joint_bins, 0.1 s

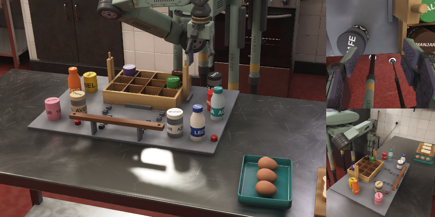R joints 44 115 -50 135 -45 97 91, 420 150 1025, 1 -1 -100, 19 -98 1, 64. Torso joints 613. Base. Camera 1924 971 1738, -74 -49 -47, -54 84 -3

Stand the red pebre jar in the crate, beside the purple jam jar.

111 127 119 116 120 132 137 136 126 128 128 128
